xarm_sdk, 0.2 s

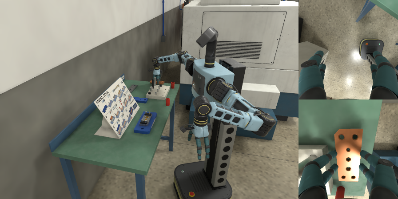R 243 -733 904, 0 0 -100, -42 -91 0, 51, tips 19 -33 130, 19 34 131, -19 34 131, -19 -33 131. L 299 478 1082, 0 0 -100, 0 -100 0, 112, tips 19 66 131, 19 -66 131, -19 -66 131, -19 66 131. Base. Camera 635 1180 1738, -14 -87 -47, -98 17 -3
right.set_servo_cartesian([242.9, -732.9, 903.8, -179.7, 0.0, -25.0])
right.set_gripper_position(389)
right.move_thumb(19.1, -33.0, 130.3)
right.move_index(18.6, 34.3, 130.9)
right.move_middle(-18.6, 34.2, 130.9)
right.move_ring(-18.6, -33.3, 130.7)
left.set_servo_cartesian([299.3, 478.4, 1081.8, -179.9, 0.1, 0.0])
left.set_gripper_position(850)
left.move_thumb(18.6, 66.1, 131.1)
left.move_index(18.6, -66.1, 131.0)
left.move_middle(-18.6, -66.1, 131.0)
left.move_ring(-18.6, 66.1, 131.0)
base.move(0.0, 0.0, 0.0)

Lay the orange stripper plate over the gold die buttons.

right.set_servo_cartesian([242.5, -731.0, 906.8, -179.8, -0.1, -25.0])
right.set_gripper_position(274)
right.move_thumb(19.0, -11.0, 124.4)
right.move_index(18.6, -1.8, 118.9)
right.move_middle(-18.6, -0.8, 119.0)
right.move_ring(-18.6, 0.7, 119.6)
left.set_servo_cartesian([298.9, 479.4, 1081.4, -179.9, 0.1, 0.0])
